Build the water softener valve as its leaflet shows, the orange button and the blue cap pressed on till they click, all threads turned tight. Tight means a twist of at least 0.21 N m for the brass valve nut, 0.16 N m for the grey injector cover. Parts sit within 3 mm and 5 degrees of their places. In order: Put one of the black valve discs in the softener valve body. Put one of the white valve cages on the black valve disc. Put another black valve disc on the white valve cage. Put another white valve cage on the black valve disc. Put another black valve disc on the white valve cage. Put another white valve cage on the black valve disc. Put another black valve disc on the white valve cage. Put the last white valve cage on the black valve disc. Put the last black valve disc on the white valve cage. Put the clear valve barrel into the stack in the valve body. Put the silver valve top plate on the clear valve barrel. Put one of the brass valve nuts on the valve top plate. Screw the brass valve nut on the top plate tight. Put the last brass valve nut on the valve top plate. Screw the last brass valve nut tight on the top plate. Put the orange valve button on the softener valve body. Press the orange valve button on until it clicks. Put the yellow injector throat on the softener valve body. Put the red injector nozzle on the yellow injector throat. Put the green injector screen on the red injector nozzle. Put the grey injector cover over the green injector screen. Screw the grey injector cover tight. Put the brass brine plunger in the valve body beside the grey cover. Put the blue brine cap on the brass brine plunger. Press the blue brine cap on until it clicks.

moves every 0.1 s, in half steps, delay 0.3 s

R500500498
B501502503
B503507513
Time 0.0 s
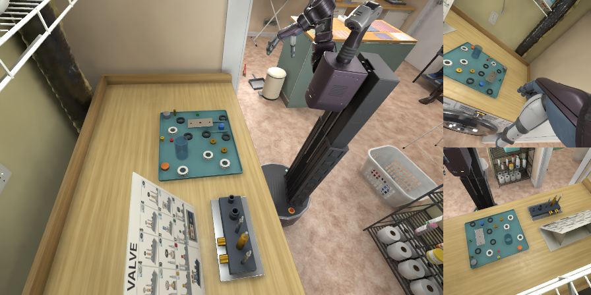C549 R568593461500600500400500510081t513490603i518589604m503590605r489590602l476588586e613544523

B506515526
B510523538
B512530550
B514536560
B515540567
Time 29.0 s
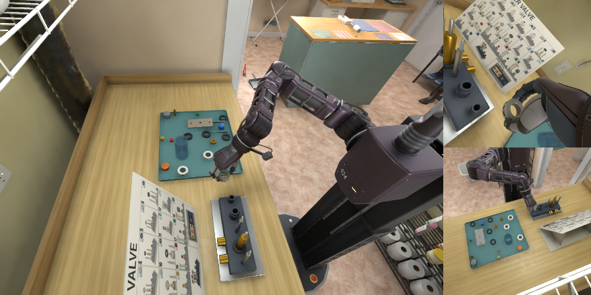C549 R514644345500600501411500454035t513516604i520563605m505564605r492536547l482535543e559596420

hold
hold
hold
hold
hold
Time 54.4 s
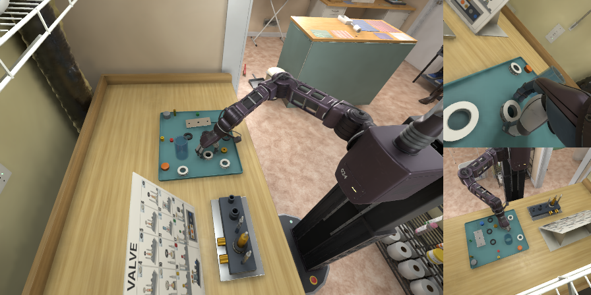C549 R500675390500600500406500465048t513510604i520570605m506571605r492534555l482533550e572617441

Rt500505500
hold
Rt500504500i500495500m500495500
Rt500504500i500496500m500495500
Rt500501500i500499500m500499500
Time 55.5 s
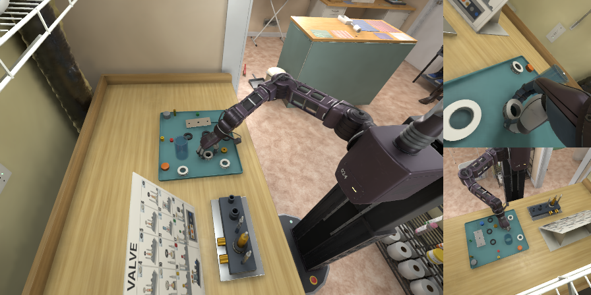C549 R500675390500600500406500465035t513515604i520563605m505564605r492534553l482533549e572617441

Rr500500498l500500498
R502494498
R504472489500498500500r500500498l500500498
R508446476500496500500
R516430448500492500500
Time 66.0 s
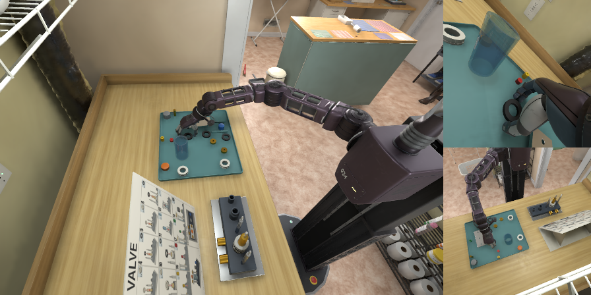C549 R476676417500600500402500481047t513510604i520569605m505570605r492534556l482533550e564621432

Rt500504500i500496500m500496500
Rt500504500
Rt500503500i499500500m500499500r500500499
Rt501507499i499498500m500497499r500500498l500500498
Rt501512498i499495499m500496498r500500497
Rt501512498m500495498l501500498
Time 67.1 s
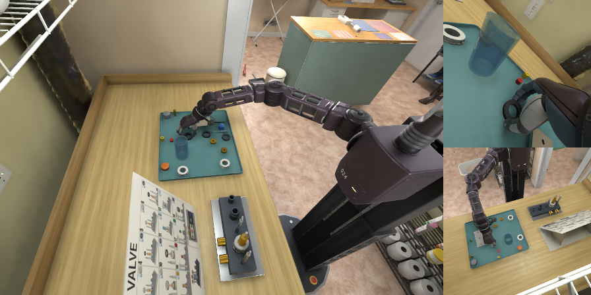C549 R476676417500600500402500481035t513514604i520562605m505563605r492534553l483533548e564621432

R504496497i499494499r500500498l500500498
R509472492500496500500
R519446484500492500500t500510499i499495499m500495499r500500498l500501498
R540428464500488500500t500508499i500496499r500501498
R558426442500484500500
R565432428500482500500t501510499l500501499
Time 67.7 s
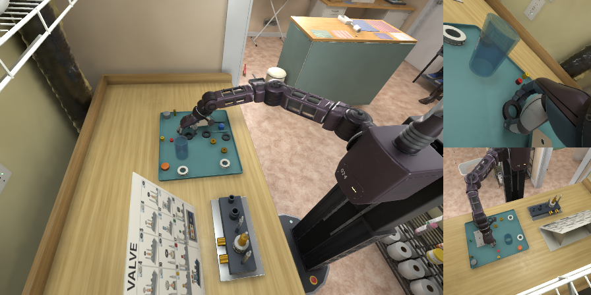C549 R477673416500600500402500479035t512514604i520562605m505563605r492533550l482533545e566619434

R566442420500482498500t501511498i499495499r500501499e525468522
R564448412500482498500t501512498m499494498
R562452408500482498500t501513498i499494499l500501500
R559454405498482500500r499501499
R556458401498482500500
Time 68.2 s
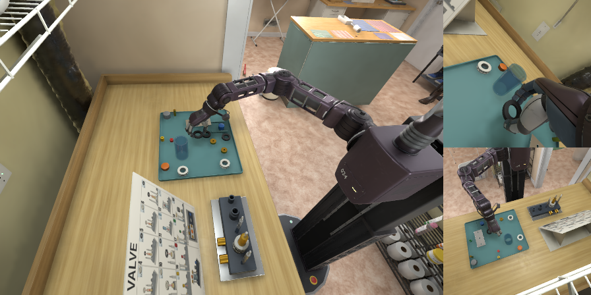C549 R491656400500600501406500465036t512514604i520562605m506563605r492535548l482534543e572611440

R553462398500482498500
R549464397500482498500
R546466393500484498500e470474463
R544468393500484500500e466470454
R540468394500486500500e465474448
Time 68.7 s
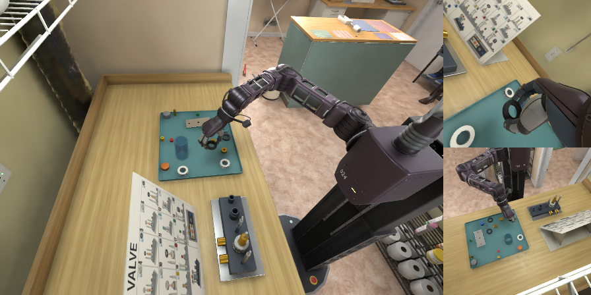C549 R505645375500600500413500451035t513514604i520562605m505563605r491536547l482535543e569606436

R538472393498486500500t500510498i500495499m501495499e466476443
R536474391498486500500t500512498e464476432
R533476390500486500500t500508499i500496500m500496499e465476425
R533480388500486500500e468478419
R533482386500488500500e473478414
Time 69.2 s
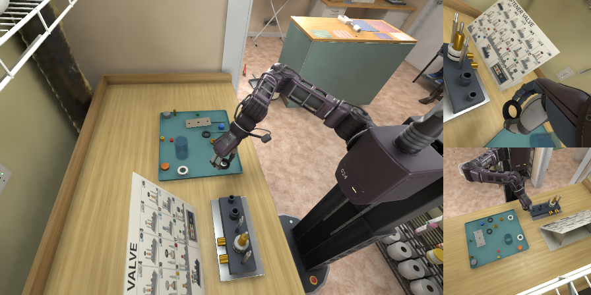C549 R515637348500600500420500439035t513514604i520562605m505563605r491536547l482535543e560599422

R531484386498488500500i499496499e476482409
R529486386498488500500e482484406
R529492388500488500500
R528498393500488500500
R525502411
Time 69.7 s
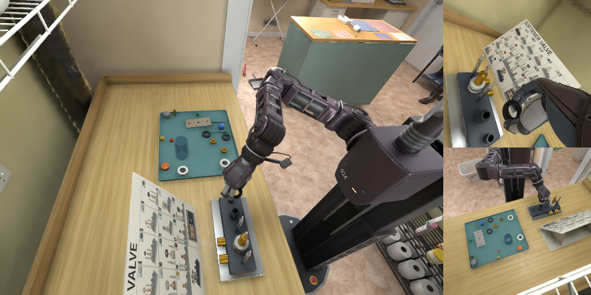C549 R523633319500600500428500431036t512514604i520561605m505563605r491536547l482535543e552593399

R521506439498494500500
R513504471
R506502491
hold
hold
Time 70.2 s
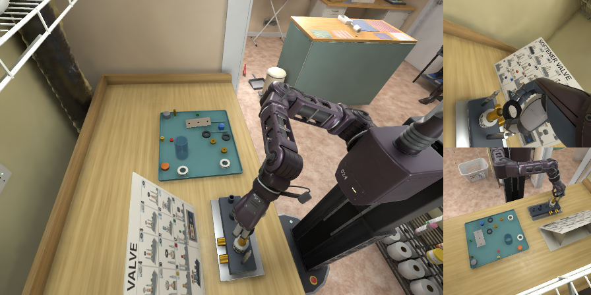C549 R528633297500600500434501425036t512514604i520562605m505563605r491536547l482535543e551594381

R502524500
R502548498
R502552500
R502548500e496516499
R504550499e496518501
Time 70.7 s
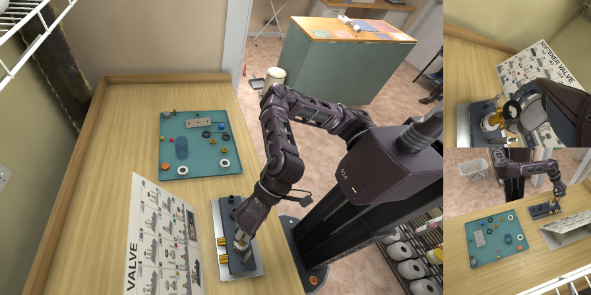C549 R529637296500600500434500425036t512514604i520562605m505563605r491536547l482535543e550596381

R504552497
R504548499
R502538500
R502522500
hold
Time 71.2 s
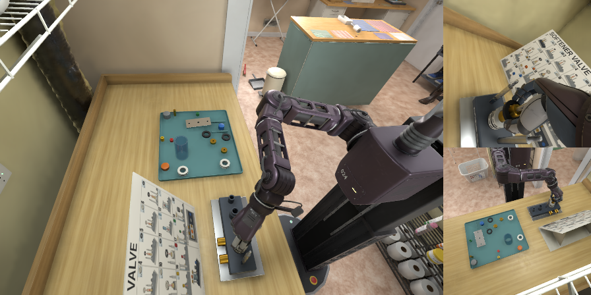C549 R528650296500600500434500425036t512514604i520562605m505563605r491536547l482535543e549603382

hold
hold
Rt500504500i500498500m500498500
Rt499500500i500499500m500499500
Rt500498500i500502500m500502500
Rt500496500i500504500m500504500
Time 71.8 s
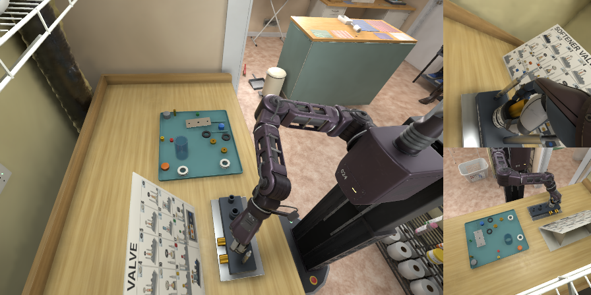C549 R528654296500600500434500425036t512513604i520562605m505563605r491536547l482535543e549604382

Rt501493500i500510500m500508500r500500501l500500501
Rt501495500i500508500r500498505l501498504
Rt500498500r500499504l500499503
Rl501498505
Rr500500502
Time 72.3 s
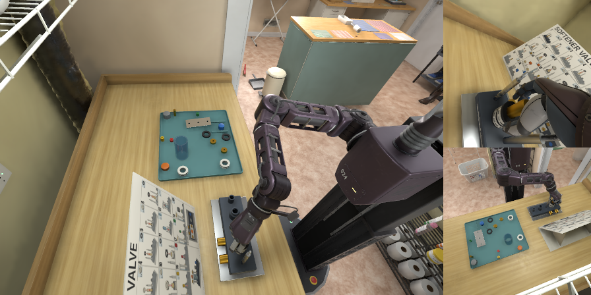C549 R528654296500600500434500425050t512507605i520570605m505570605r491535548l482535544e549604382

R504496497
R504478497r500500502
R502448500r500500502l500500501
R502422500l500500501
R504410499r500500502
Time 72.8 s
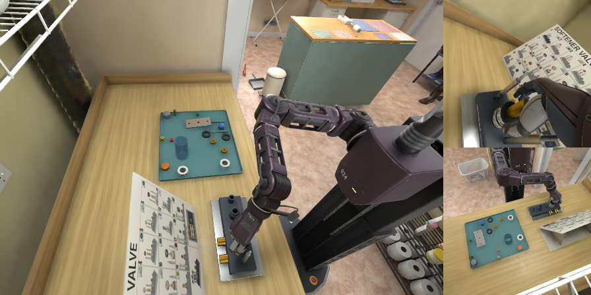C549 R528653296500600500434500425051t512507605i520571605m505571605r491534553l482533549e549603381

R496422509500502502500
R481452526500506502500e506472519
R461478548500510500500t500499500i500501500m500501500e503486538
R441494573500516500500
R431508585500518500500
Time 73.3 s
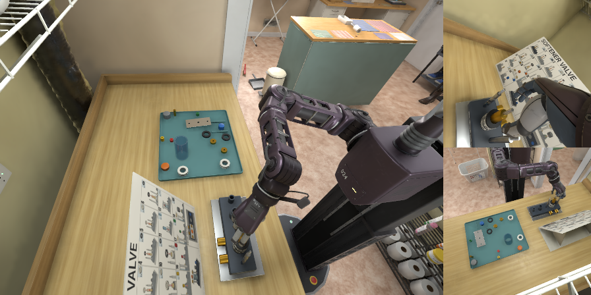C549 R527634299499600500432500426051t512507605i520571605m505571605r491534555l482533550e551594383

R429520587500520500500
R431530585502522500500
R431536583502522500500
R434542578500522500500e504522542
R436548578500524502500
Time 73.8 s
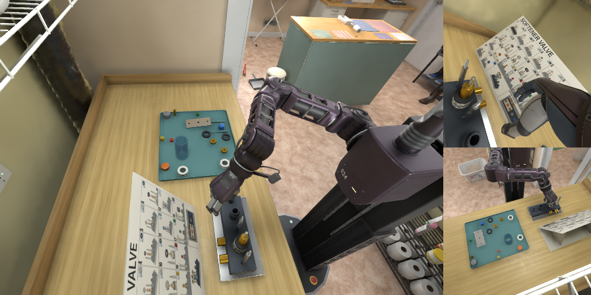C549 R509637320500600500421500438053t512507605i520572605m505572605r491534555l482533550e551598398

R438552579500526502500
R440556579500528500500
R442558581500530500500
R444556580502530502500
R447552582502530502500e503526516
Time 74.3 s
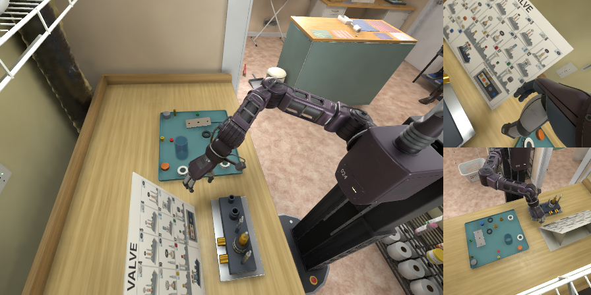C549 R492650341500600499410500457053t512507605i520572605m505572605r491534555l482533550e552606407

R449548585500530502500e503518514
R459538579500528502500e505520515
R472524563500522500500e504516511
R485512538500514500500
R494502513
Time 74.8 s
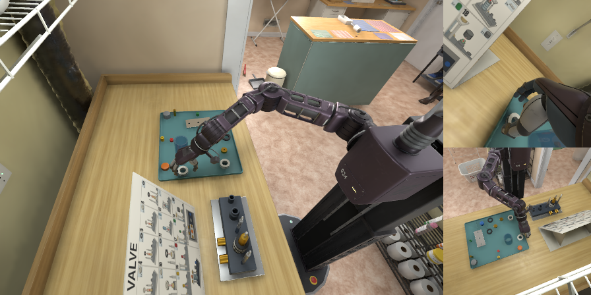C549 R478664363500600500402500483053t512507605i520572605m505572605r491534555l482533550e553612411

hold
hold
R504498497
R504512499
R502534500
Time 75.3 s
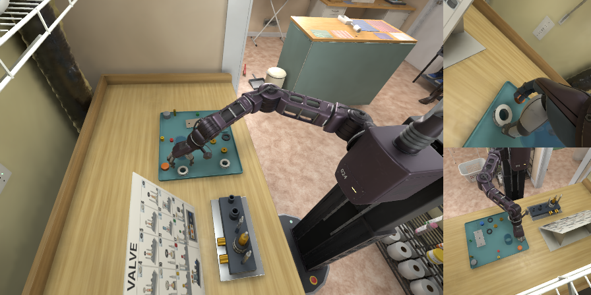C549 R476665368500600500401500489053t512507605i520572605m505572605r491534555l482533550e553613412

R502548498t501503500i500498500m500498500
R502544498t501508500i499496500m500496500r500500499l500500499
R504530499t500502500i500498500m500499500r500499500l501500500
R504512499
Rm500501500r500500501
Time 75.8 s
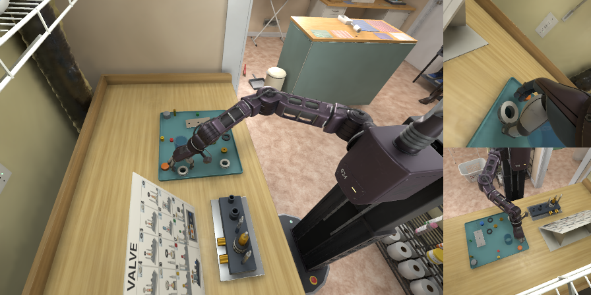C549 R476674368500600500401500489049t513509605i520570605m505570605r491534555l482533550e553618411

Rt500498500
Rt500504500i500495500m500495500
hold
Ri500495500m500495500
Rt500504500i500495500m500495500
Rt500504500i500496500m500495500
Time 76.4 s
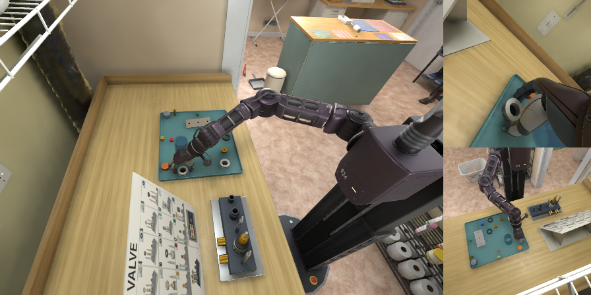C549 R476675369500600500401500489045t513511605i520567605m505568605r491534555l483533550e553619411

Rt500499500i500499500m500498500
Rt500505499i499499499m500499499
Rt501510498i499497499m500497498r500500498l500500498
Rt501514497i499495499m500496498
Rt501511499m500495499r500500497
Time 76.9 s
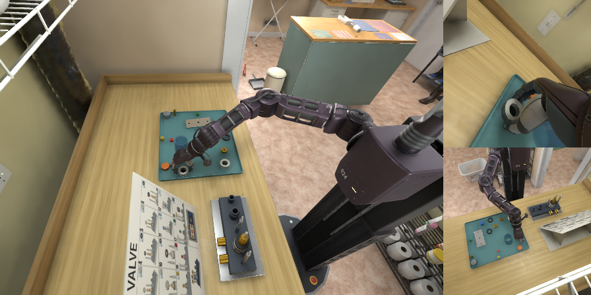C549 R476675369500600500401500489038t513513605i520563605m505563605r491534555l483533550e553619411

Rt500511498i500493499m500493499l501500498
Rr500500498
Rr500500498l501500498
Rr500500498l500500498
hold
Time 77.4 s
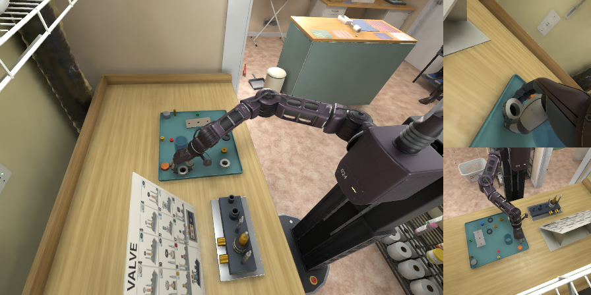C549 R476675369500600500401500489035t513515604i520563605m505563605r492534552l483533547e553619411

R505486495t501512498r500500498l500500498
R508464490500498500500
R521446473500494500500
R537440450500490500500r500501498l500501499e500460500
R552442431500488500500e499462496
R558444421500486500500e498466490
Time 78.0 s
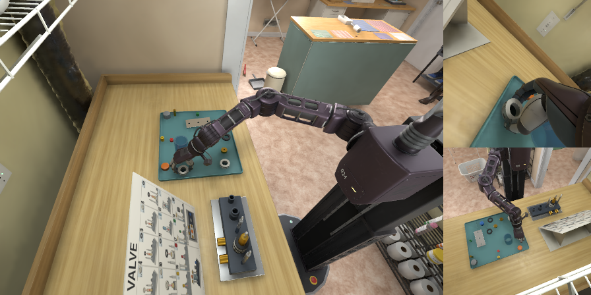C549 R477671367500600500401500488035t513515604i520562605m505563605r492534549l482533544e553616412

R560448419500484500500
R559450417502482500500
R557448417500482500500
R557448415500480500500
R557450417500478500500e495468464
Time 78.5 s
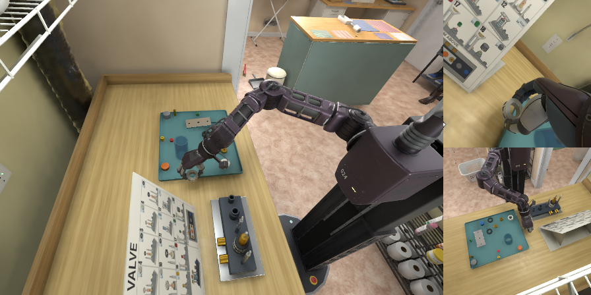C549 R490657349500600500403500476035t513515604i520562605m505563605r492534548l482534543e552607409

R557448415500476500500e496466460
R557450415500474498500e498466458
R559450415500472498500e497472454
R561452415500470500500
R561458417500470500500
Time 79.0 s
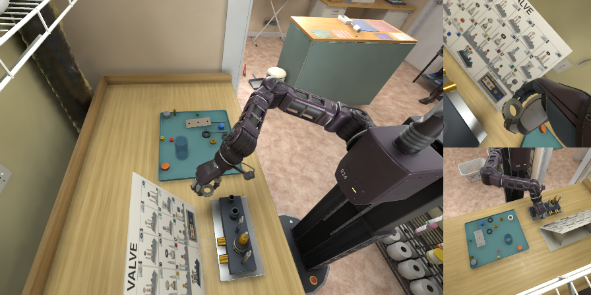C549 R504644328499600500409500458035t513515604i520562605m505563605r492534548l482534543e551599399

R565466416500468500500
R570476419500468500500
R564486430500472500500
R551496449498478500500e502494469
R533502469498486500500
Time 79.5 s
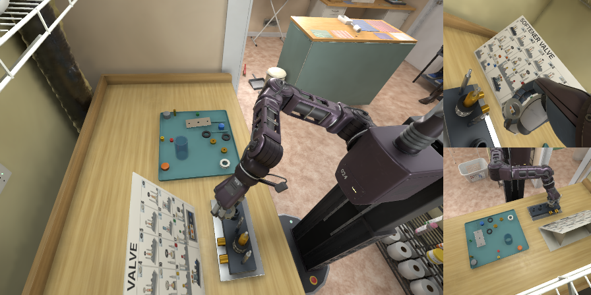C549 R519633306500600501424500435035t513515604i520562605m505563605r492534548l482534543e551594386

R516502487
hold
R502502500
hold
R502500500
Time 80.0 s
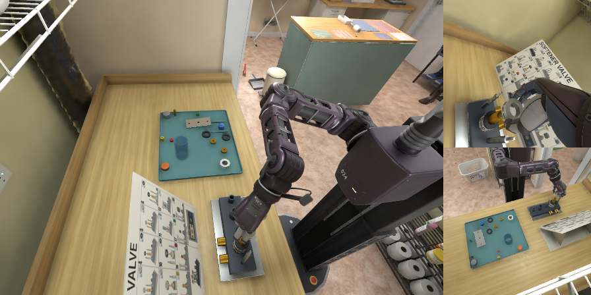C549 R528633297499600500434500425035t513515604i520562605m505563605r492534548l482534543e551594382

hold
R504510497
R506534497
R506548497
R504548499
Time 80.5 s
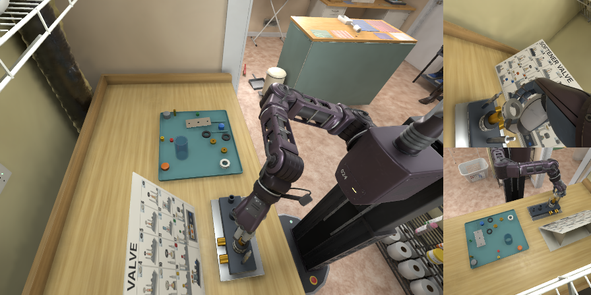C549 R528634297500600500434500425035t513515604i520562605m505563605r492534548l482534543e551594382

R502548500
R502552500
R504550497
R504542497
R502528500e498510500
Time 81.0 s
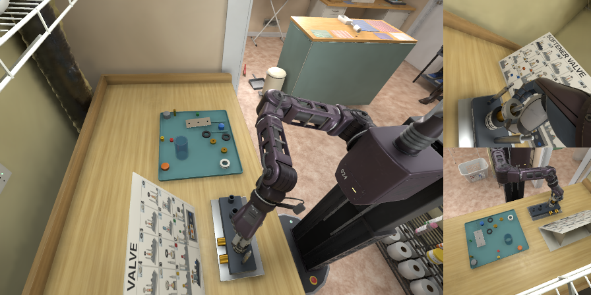C549 R528647297500600500434500425035t513515604i520562605m505563605r492534548l482534543e549601382

R502512500
hold
hold
hold
Rt501506499i499497499m500497499
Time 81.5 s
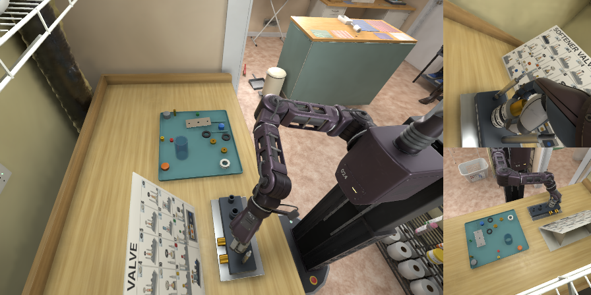C549 R528653297500600500434500425035t513515604i520562605m505563605r492534548l482534543e549604382

Rt500499500i500499500m500499500
Rt500498500i500502500m500502500
Rt500496500i500504500m500505500
Rt500494500i500508500m500508500r500500502l500500501
Rr500498502l500499503
Rt500497500r500499505
Rr500500503l500499505
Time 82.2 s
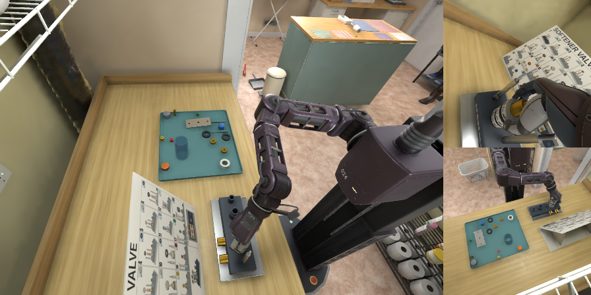C549 R528653297500600500434500425042t513511604i520565605m505566605r492534548l482534543e549604382

Rr500500503
R504496499
R504478499r500500502
R502448500
R502426498l501500501
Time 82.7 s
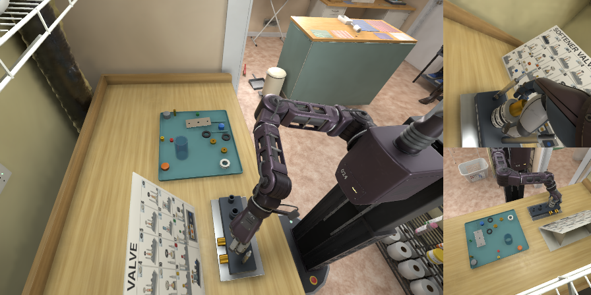C549 R528653297500600500434500425051t513507604i520571605m505571605r492533553l482533549e549604382

R502412498r500500501
R500432512500502500500t500499500i500501500m500501500r500500501
R493466536500508500500e506476531
R482498567500514500500
R475514592500520500500
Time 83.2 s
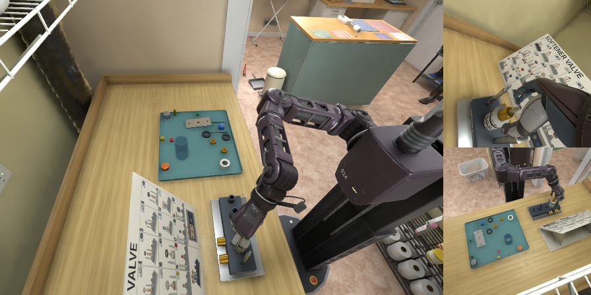C549 R528637297500600500434499425051t513507604i520571605m505571605r492533555l482533550e550596383

R474520607502522500500
R475522611502524500500
R474520609500524500500e519510588
R472522607500524500500e526510589
R472524607502524500500
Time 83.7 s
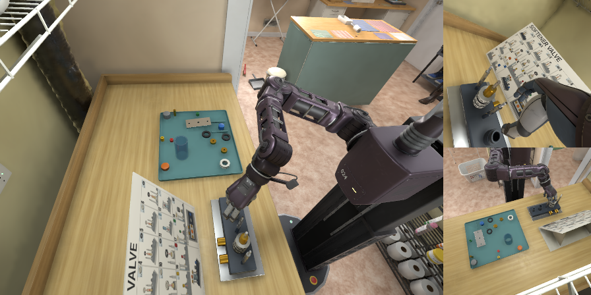C549 R523638318500600500423500436053t513507604i520572605m505572605r492533555l482533550e552597402

R474524607502524500500
R474524609502524500500
R474526609500526500500
R476526605500526500500e539520564
R476528607502526500500e543516561
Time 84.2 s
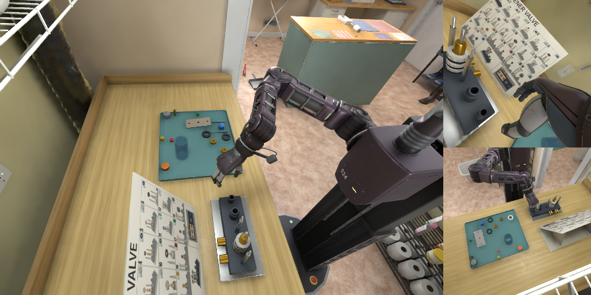C549 R515644347500600500411500454053t513507604i520572605m505572605r492533555l482533550e560602424

R476528607502526500500e541516553
R476528605500526500500e540520547
R476530607500526500500e541520545
R476530607502528500500
R476532607502528502500
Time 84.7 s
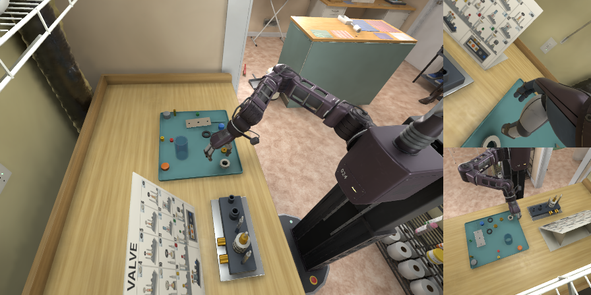C549 R509652375500600500403500476053t513507604i520572605m505572605r492533555l482533550e571607438

R474532605502528502500
R474532605500528500500
R475530603500528500500
R479526590502524500500
R483520569502518502500e509504506
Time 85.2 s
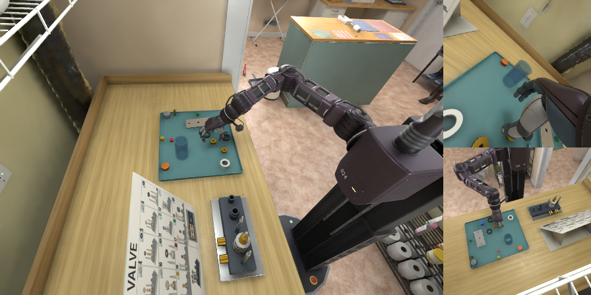C549 R502660404500600500400500501053t513507604i520572605m505572605r492533555l482533550e579612446

R490510541500512502500e505498503
R495502515
R500500502
hold
hold
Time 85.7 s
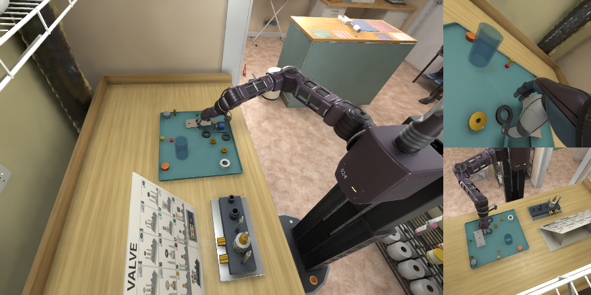C549 R497666422500600500402500517053t513507604i520572605m505572605r492533555l482533550e581613448

hold
R501498496
hold
R501496496
hold
R501498496
hold
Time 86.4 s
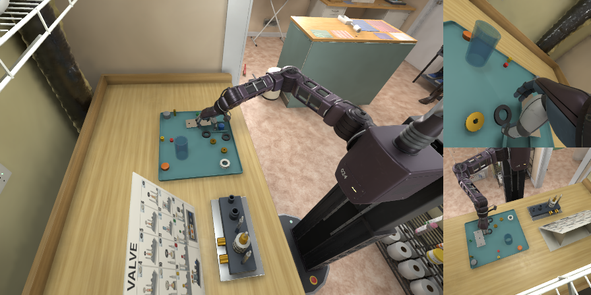C549 R497666422500600500402500518053t513507604i520572605m505572605r492533555l482533550e581613448

R502504498
R502524500
R502544500t500502500i499499500
R502546500t500507500i499496500m500497500l500500499
R500538500t500501500i500499500m501500500l500500499
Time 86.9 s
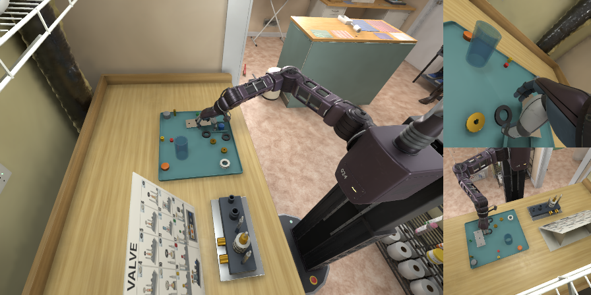C549 R497668422500600500402500517053t513507604i520572605m505572605r492533555l482533550e581614448

R502520498t500500501m500498500l500501500
Rt500498500l500500501
Rm500499500
Rt500505500i500494501m500495500
Ri500494500
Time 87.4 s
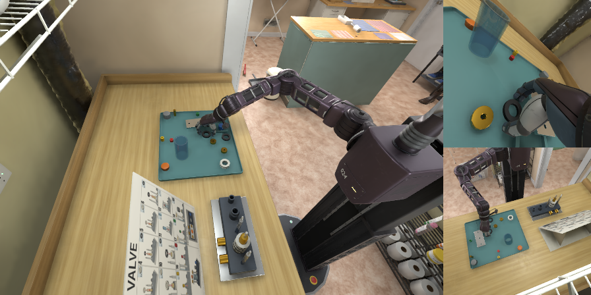C549 R497676422500600500402500517049t513508605i520570605m505571605r492533555l482533550e580617447

Rt500505500m500495500
Rt500504500i500495500m500495500
Rt500504500i500496500m500495500
Rt500500499i499500500m500499500
R502500500t500505499i499499499m500499499l500500499
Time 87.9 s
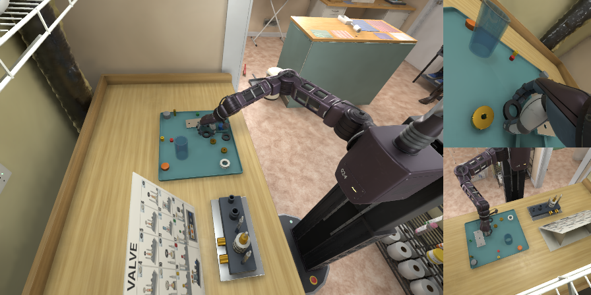C549 R497676422500600500402500517039t513513605i520564605m505565605r492533555l482533551e580617447

Rt501510499i499497500m500497499r500500498l500500498
Rt501513498i500495499m500495498l501500498
R502498498t501511499m500495499r500500497l501500498
Rt500512498i500493499m500493499l501500498
Rr500500498
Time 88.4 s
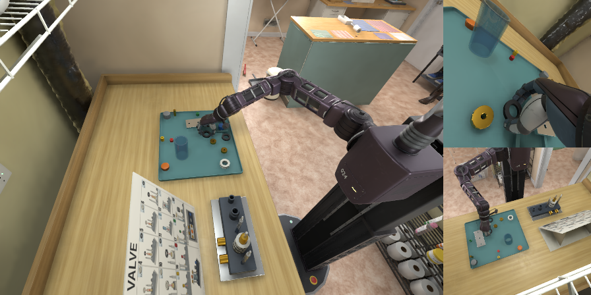C549 R497676422500600500402500517036t513515604i520563605m505564605r492533554l482533549e580617447

Rr500500498l500500498
R501496496t501512498r500500498l500500498
R504476489500496500500
R508454476500494500500m500493498r500500498l500500498
R517442450502488500500
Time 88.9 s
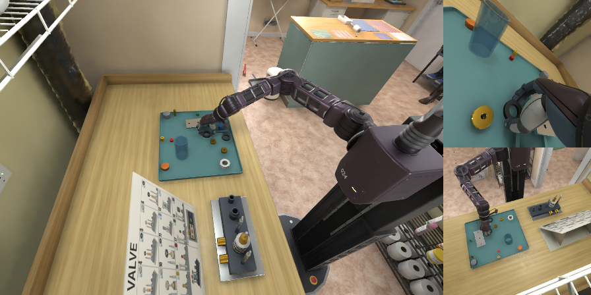C549 R497676422500600500402500517035t512515604i520562605m505564605r492533551l483533546e580617447

R523440422500484500500
R526446405500482500500e488478490
R527450399500482500500r499501499l500501499e480476483
R529454397500482500500e475476478
R531458396500480498500
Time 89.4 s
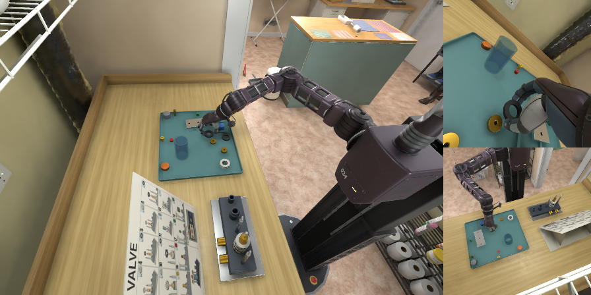C549 R501662408500600500400500507035t513515604i520562605m505563605r492533549l482533544e579613446

R531458396500480500500
R531462396500480500500t502512498i499494499r500501499l500501499
R529462397500480500500
R530462394500480498500e465470456
R530462394500478498500e463466446
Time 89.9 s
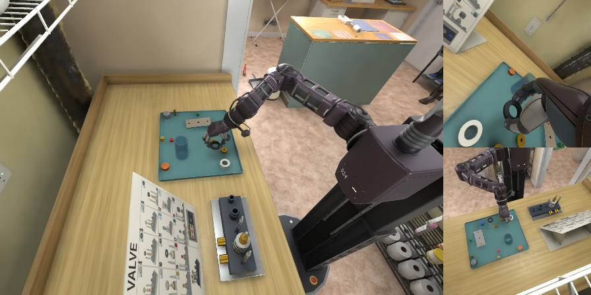C549 R508652381499600500401500489035t513515604i520562605m505563605r491534548l482534543e571607439

R530462394500478500500e469454445
R530464394498478500500t500512498r500501500e470456439
R530464394498478500500e471464436
R531466396500478500500e473472434
R530468394500476500500
